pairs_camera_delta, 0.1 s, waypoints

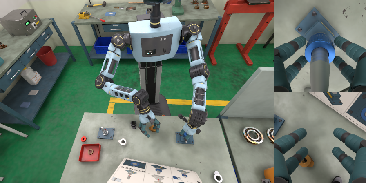R 80 226 781, 29 89 36, -90 38 -21, 41, tips 19 -29 131, 19 29 131, -19 29 131, -19 -29 131. L 304 253 829, 7 60 79, 76 -55 35, 43, tips 19 30 131, 19 -30 131, -19 -30 131, -19 30 131. Base. Camera 923, -7 -60 -79

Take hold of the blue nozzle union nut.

R: position x=+0 y=-1 z=+0 rotation rx=-0.3 ry=+0.2 rz=+0.0 grip=+1 thumb thumb_x=+0 thumb_y=+1 thumb_z=+0 index index_x=+0 index_y=+0 index_z=+0 middle middle_x=+0 middle_y=+1 middle_z=+0 ring ring_x=+0 ring_y=+0 ring_z=+0 | L: position x=+0 y=+0 z=+1 rotation rx=-4.2 ry=-33.3 rz=-42.9 grip=+1 index index_x=+0 index_y=-1 index_z=+0 middle middle_x=+0 middle_y=+0 middle_z=+0 | base forward=+0 left=+0 turn_left=+0.0
